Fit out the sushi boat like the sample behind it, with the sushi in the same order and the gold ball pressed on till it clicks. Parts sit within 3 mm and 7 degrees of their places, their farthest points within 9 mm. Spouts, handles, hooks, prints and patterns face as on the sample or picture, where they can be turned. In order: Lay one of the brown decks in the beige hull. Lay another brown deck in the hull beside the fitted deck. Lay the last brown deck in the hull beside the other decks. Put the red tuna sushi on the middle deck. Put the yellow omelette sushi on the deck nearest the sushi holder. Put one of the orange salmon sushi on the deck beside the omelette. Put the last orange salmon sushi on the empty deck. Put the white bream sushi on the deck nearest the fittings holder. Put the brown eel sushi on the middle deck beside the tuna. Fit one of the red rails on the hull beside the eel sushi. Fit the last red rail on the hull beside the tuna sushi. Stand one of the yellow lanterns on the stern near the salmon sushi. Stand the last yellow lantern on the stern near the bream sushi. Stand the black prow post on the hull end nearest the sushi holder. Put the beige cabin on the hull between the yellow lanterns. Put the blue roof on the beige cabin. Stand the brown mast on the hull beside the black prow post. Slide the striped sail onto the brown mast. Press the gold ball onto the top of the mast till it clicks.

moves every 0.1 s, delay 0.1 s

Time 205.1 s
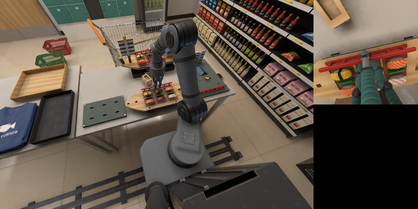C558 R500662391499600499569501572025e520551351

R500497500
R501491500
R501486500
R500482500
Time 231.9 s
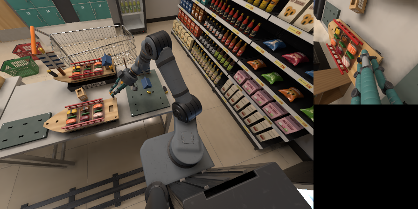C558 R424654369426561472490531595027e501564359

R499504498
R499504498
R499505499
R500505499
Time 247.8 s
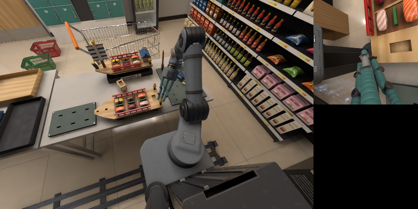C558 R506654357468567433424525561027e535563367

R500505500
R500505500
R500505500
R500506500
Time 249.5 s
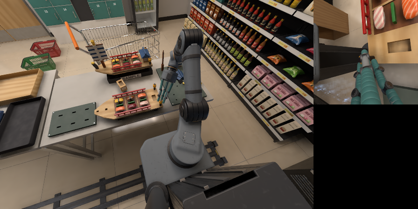C558 R506658357469566432424525560028e534565369

R500500501501500500500
hold
hold
hold
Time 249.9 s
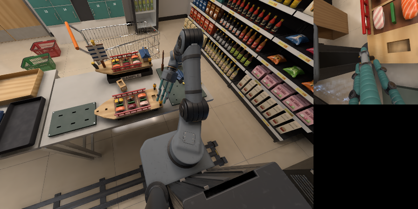C558 R506658357469567433424525560040e534565368

R502498502
R505492508
R509486515500501499500
R515486519502503497500
R522488521504505495540
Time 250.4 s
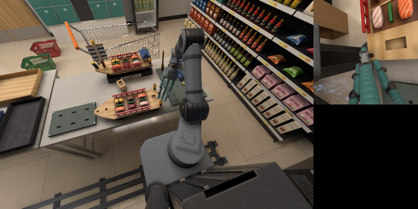C558 R511653363469569434426525562040e537564368

R531491524506508492540
R538495528508510490540
R541500529509510489540
R541505530509511488540
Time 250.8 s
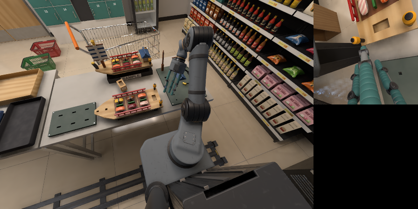C558 R524650373470578445437527573054e545561364

R541509530509511488537
R541510530509510488500
R541511530509510488500
R541511530510511488500
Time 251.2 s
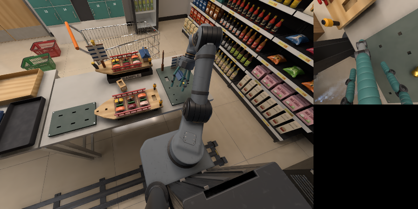C558 R544655388479590462457526587094e552562364

R541510530510511488500
R541510530510510488500
R541510531510510488500
R541510531510511488500
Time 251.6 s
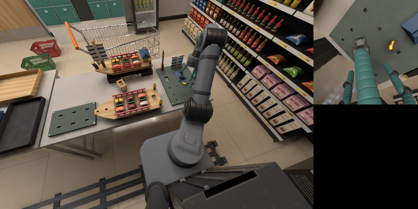C558 R562659401491597478476519595095e558564365

R541510530510511488500
R542511530510510488500
R541511530510510488500
R540511530509510488500
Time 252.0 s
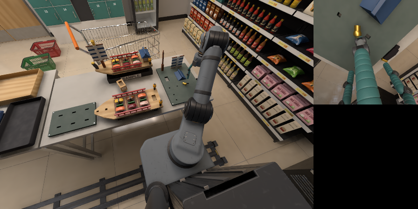C558 R579663413503599491493510599095e562569368

R536512527509510489500
R532512524508508491500
R525509520507506492500
R518507515505505494500
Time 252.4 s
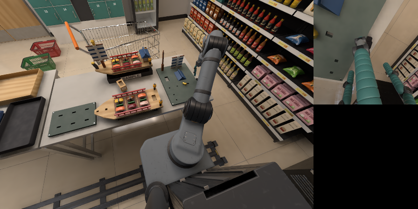C558 R595668425519598501509497600095e564576371

R508504508
hold
hold
R499511501500498499500
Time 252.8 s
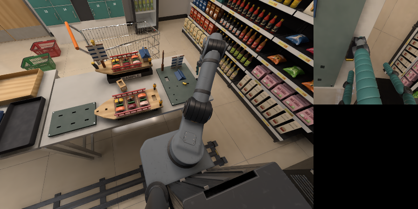C558 R598669427521598503511495599095e565577372

R498522502499497499500
R498524502
R500518501
R500509499
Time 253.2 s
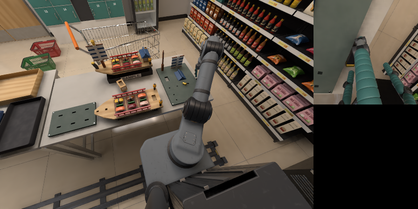C558 R597677427522598502508496600096e565582374

R500503499
R500500500
R500500500500500500460
R500500500500500500460
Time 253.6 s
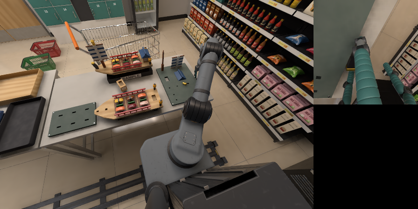C558 R597679427522598503508495600095e565582374

R500500500500500500460
R500500500500500500460
R500500500500500500490
R500500500500500500490
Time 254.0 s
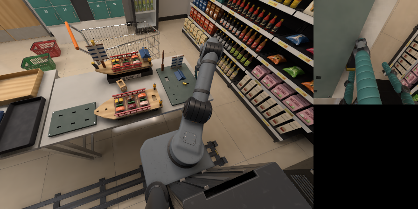C558 R597679427522598503508496600088e565582375

R500500500500500500490
hold
R500499500
R500493500
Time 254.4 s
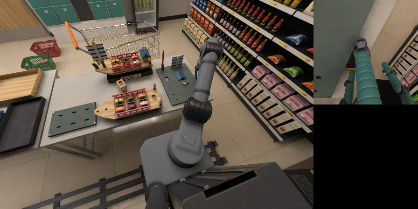C558 R597679427522598503508496600087e565582374

R500487500
R500485500
R501486500
R500492500
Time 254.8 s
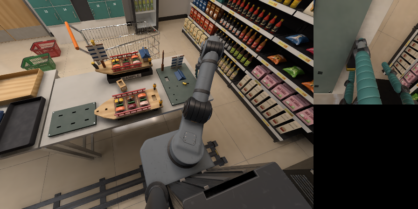C558 R597673427522598503508495600087e565579373

R500497500
hold
hold
R491493497501496500500
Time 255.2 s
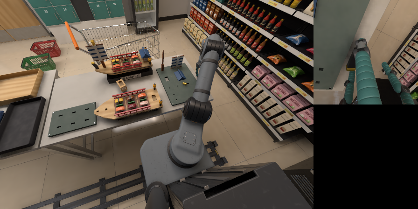C558 R597672427522598503508495600087e564579373

R481487493501493500500
R472489487501489501500
R468498484500487501500
R474508487499489501500
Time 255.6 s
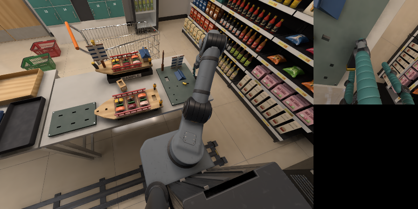C558 R587669422521597508492493599087e559567368

R483514492499493501500
R492510497
R498503499500499500500
hold
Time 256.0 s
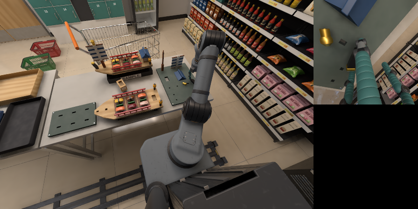C558 R582672420520598509486494599087e557566367

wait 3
R501500500
R502501500
hold
hold
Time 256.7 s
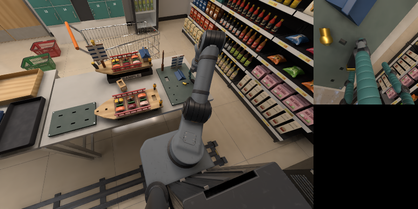C558 R583673420520598509486494599087e557566367

hold
hold
R499502500
R499504499
R500506499
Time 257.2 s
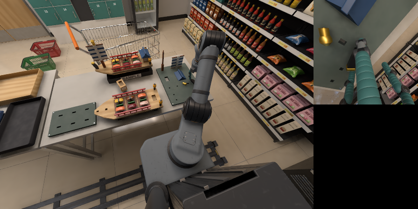C558 R582673420520598509486494599087e557567368

R500505500
R500503500500501500500
hold
hold
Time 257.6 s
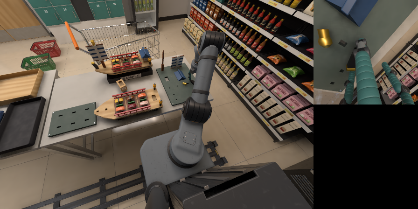C558 R582675420520598509487494599087e557567368

R500500500500500500510
hold
hold
hold
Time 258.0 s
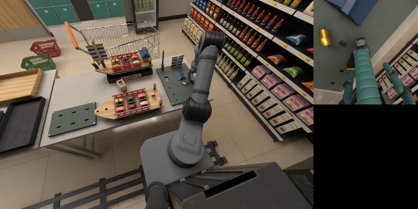C558 R582675420520598509487494599097e557567368

R500498500
R498489499
R496480498
R496480497500505503500
